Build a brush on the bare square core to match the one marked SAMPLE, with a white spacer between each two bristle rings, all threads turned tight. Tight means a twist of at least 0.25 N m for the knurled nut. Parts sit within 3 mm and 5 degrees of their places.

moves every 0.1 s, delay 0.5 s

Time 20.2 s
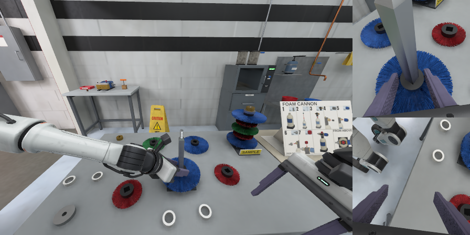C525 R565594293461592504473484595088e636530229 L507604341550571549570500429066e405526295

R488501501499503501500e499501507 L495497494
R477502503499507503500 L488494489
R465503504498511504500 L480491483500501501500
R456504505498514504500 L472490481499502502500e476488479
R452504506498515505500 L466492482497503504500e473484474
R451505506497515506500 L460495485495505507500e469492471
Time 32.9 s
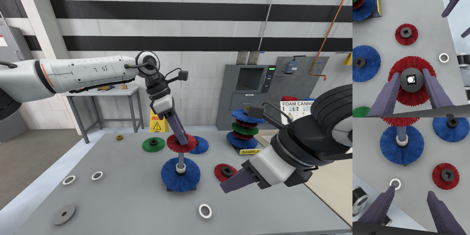C525 R542576305479591535586500551070e620503245 L509569339540591502504500400049e419514296

L500516500
L500507500
L500503500
hold
hold
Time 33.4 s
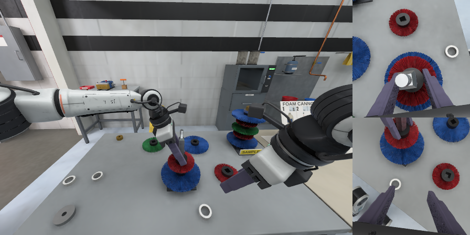C525 R542576305479591535586500551070e620503244 L509590339540591502503500400049e418521299

L500501500500500500529
hold
hold
hold
hold
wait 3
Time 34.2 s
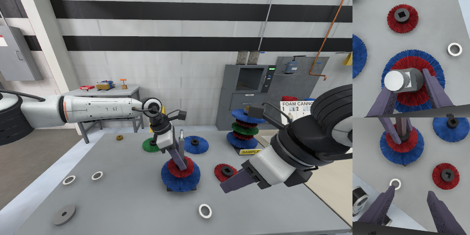C525 R542576305479591535586500551070e620503245 L509594339541591502503500400049e418523299

R497503500500499500500 L496498500
R493510501500497500500 L491496500
R486521501500494500500 L483494500
R477532502500490500500 L475491502500499500500
R472538502500488500500 L471491509500496499500
R471540502501487500500e479506533 L472495519500492498500
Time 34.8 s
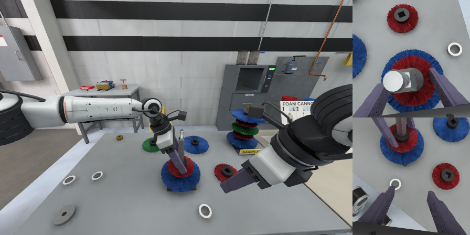C525 R542576305479591535586500551070e620503245 L509595339541591502503500400078e418523299

R475535502501489500500e481506529 L474500530501489498500
R482524502500492501500e486507521 L477504539501486497500
R490514501500496501500 L479506544502484496500
R496506500 L480507545502483496500
L480507545502483496500
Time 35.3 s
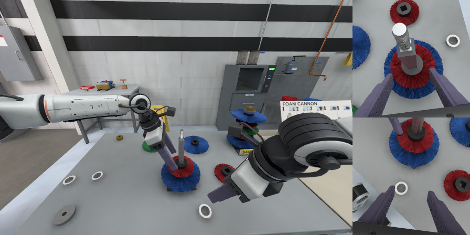C525 R532589306475592531578500562070e615505256 L498591341541591503506501400078e409523296

L480507544502483496500e505505504
L479506545502483497500
L479505545503483497500
L479506544502483496500
L480506542502484496500
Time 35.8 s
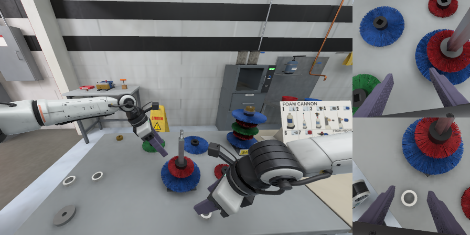C525 R524601307471591529570500571070e608508265 L486593362544588516532501405078e405527295

L484505535502487497500
L488503525502491498500
L493501514502494499500
L497501506
hold
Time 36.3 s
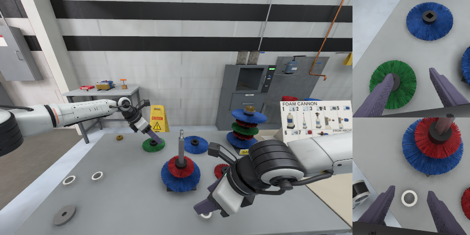C525 R524601307471591529570500571070e608508265 L474596386543584533560500420078e410532298

hold
hold
R500505500
R500511499
R501519499500499500500
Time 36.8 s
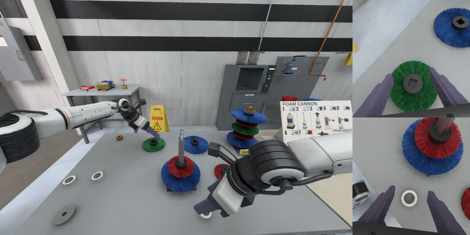C525 R524601307471591529570500571070e608507265 L469598398540582541572499430078e414535301

R501524499e501516510
R501523499e503522510
R501519499e502518508
R501513500e500510505
R500508500e499505503
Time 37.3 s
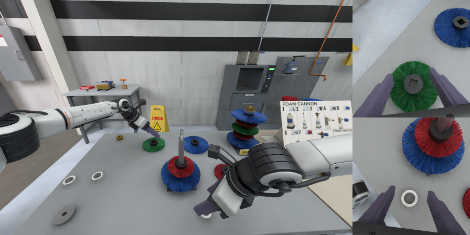C525 R524604307471591529570500572070e608510267 L469598398540582541572500430078e414535301

Re499503501
hold
hold
hold
R500500500500500500460
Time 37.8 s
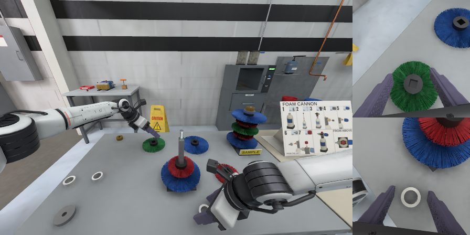C525 R524614307471591528569500572070e608517271 L469598398540582541572500430078e414535301

R500500500500500500460
R500500500500500500460
R500500500500500500460
R500500500500500500460
hold
R500499500
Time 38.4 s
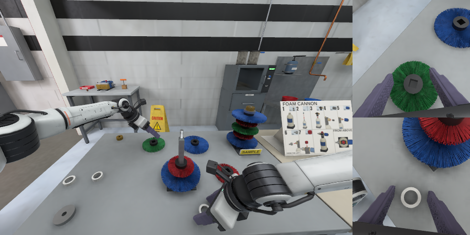C525 R524614307471591528569500572070e608517271 L469598398540582541572500430078e414535301

R500493501
R499485502
R497473506500502499500
R495461510500503499500
R492454514499504500500
R490452518500505500500e490478495
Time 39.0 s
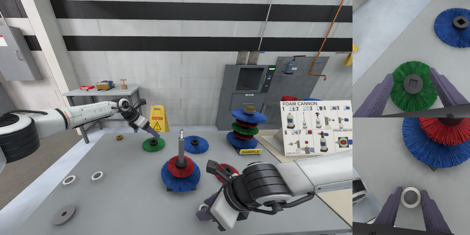C525 R524614307471591528569500572040e608517271 L469598398540582541572500430078e414535301

R488451520500505500500e487478497
R488450520500505500500e486481498 L500500500
R489450521500505500500e485484498
R489450521500505500500e483484499
R488450520500505500500
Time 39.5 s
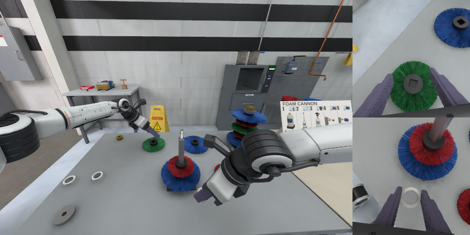C525 R522595312472591529573500568040e607510267 L469598398540582541572500430078e414535301

R488451521501505500500
R487456523501505500500
R485463526501506500500
R484477528501505500500
R484490528501504500500
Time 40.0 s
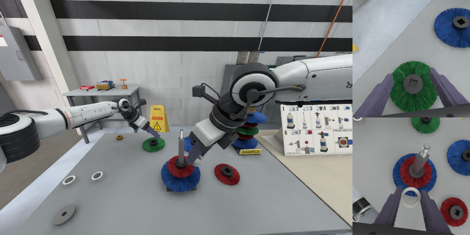C525 R516568323475592531579500561040e599500266 L469598398540582541572500430078e414535301

R489500522501503500500
R493503513
R497503505
hold
hold
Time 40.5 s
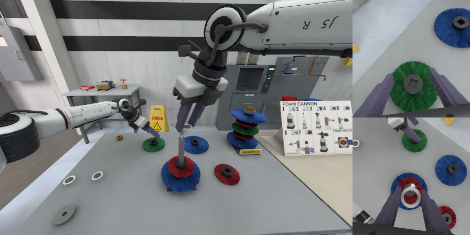C525 R508549336479592534585500553040e585494270 L469598398540582541572500430078e414535301

hold
R501502500
R501507500 L500501500
R501514500 L500505500
R500521500 L500510500
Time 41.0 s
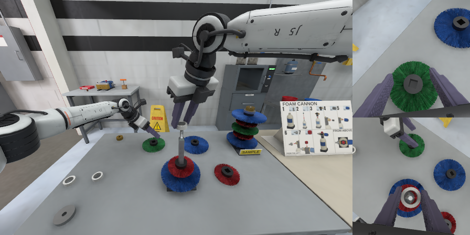C525 R505550341479591535586500552040e579495273 L469598398540582541572500430078e414535301

R500527499e503505503 L500518500
R500532499e503506503 L500523499
R500537500e503509506 L500523499
R500542500e502511508 L499519500
R500546500 L500513500
R500546499 L500507500
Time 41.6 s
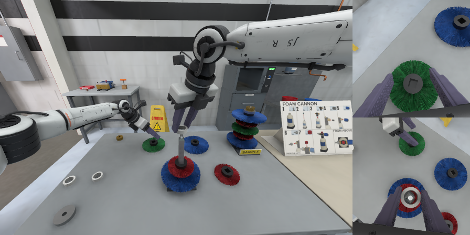C525 R505555341479591535586499552040e581497274 L469600398540582541572500430078e414536301

R500539499 L500503500
R500530500
R500518500
R500508500
R500503500
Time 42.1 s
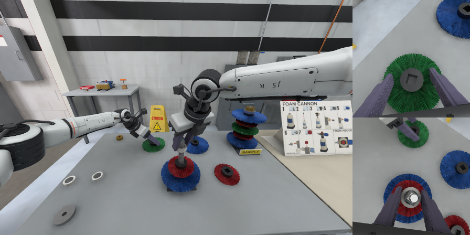C525 R506577341480591535586499552040e582502278 L469610397540582541572500430078e414541301

hold
hold
R500501500500500500538 L500500500500500500460
L500500500500500500460
L500500500500500500460
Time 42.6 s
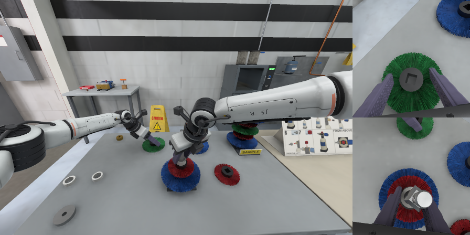C525 R505591341479591535586500552040e581507281 L469611397540582541572500430078e414542301

hold
L500500500500500500460
L500500500500500500460
R501500499 L500499500500501500490
R504497495 L501493500500501500490
R508494489 L502485498500500500490
R515492483 L505472493500501500500
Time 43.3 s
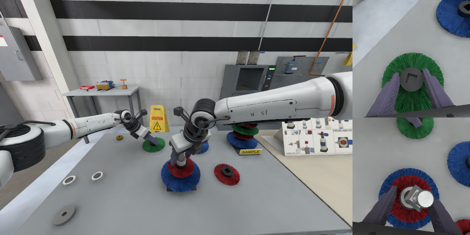C525 R505591341479591535586500552072e581507281 L469611397540582541572500430049e414542301

R522492480500499500500 L508463488500503500500
R531497487499497500500 L512456482500505500500
R539502498499495500500e535507485 L516454478499506500500
R546509507499493500500e537515486 L517453477499506500500e495471492
R549512513499492500500e537521487 L518453476500506500500
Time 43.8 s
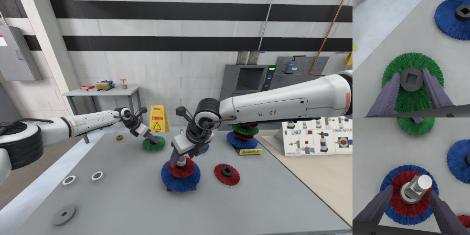C525 R508589337479591535586500552078e583506279 L470607397540582541571500430049e414540301

R550514516499492500500e533524488 L517453475500506500500
R549514516500492500500e529524488 L517454475499506500500
R547513515500492500500e525522488 L517454476499506500500
R544512514500493500500 L518454476500506500500
R534509511500495499500 L518455475500506500500
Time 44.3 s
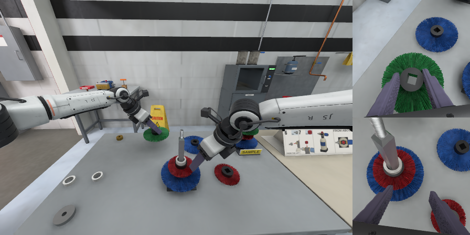C525 R528590335476591533581500559078e601507271 L477582386544582537564500423049e409527297

R522505507500497499500 L518457474500506500500
R510502503 L521466470499506500500
R503501501501499500500 L524477465499506500500
L527489460500506500500
L529496457500506499500
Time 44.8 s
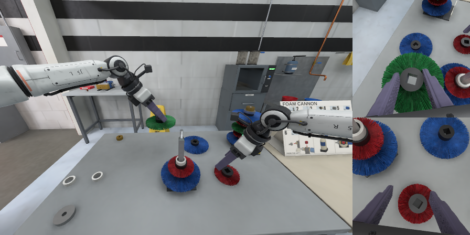C525 R555598343471591528571501570078e617521264 L487555371548582531555500416049e409512292

L528501460500505499500
L523504466499505500500e500492495
L516504477
L508504487500502500500
L503503495
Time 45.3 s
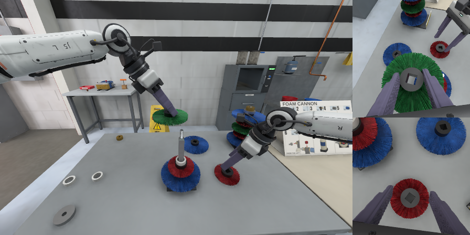C525 R557598344470591528570501572078e618523264 L499544353550582527546500411049e410506289

hold
L500500500
hold
L500500500
L500503500
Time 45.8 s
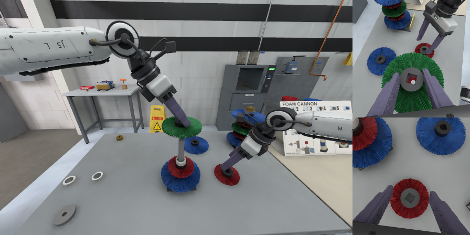C525 R557598344470591528570500572078e618523264 L508546340552582523541500409049e410503286

L500507500
L499513500500499500500
L500518500
L500524500
L500529500
L500534499
L500538500
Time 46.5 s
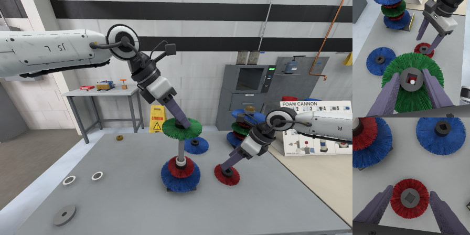C525 R557598344470591528570500572078e618523264 L508548340552582523541500409049e409504287

L500541500
L500542500e499512505
L500536500e500509504
L500527499e500508504
L500516499e500505503
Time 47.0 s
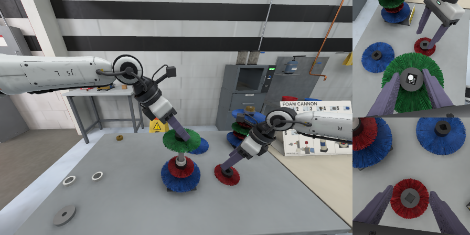C525 R557598344470591528570500572078e618523264 L508564340552582524541500409049e407510289

L500508500e500502501
R500500500 L500503500e500501500
hold
hold
hold
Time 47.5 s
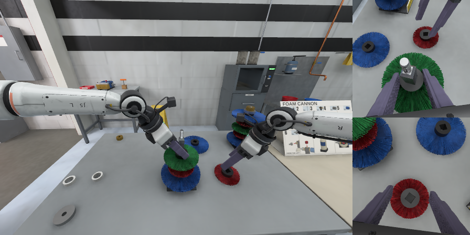C525 R557598344470591528570500572078e618523263 L508583340552582524541500409049e407515292

L500501500500500500521
hold
hold
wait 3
L497498499
L492496496
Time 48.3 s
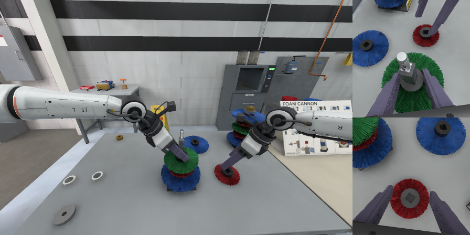C525 R557598344470591528570500572078e618523264 L508584340552582524541500409049e407515292

L483493493
L472491490500499500500
L463492490500496500500
L456498493499493500500e466503474
L451504496499491500500e466506471
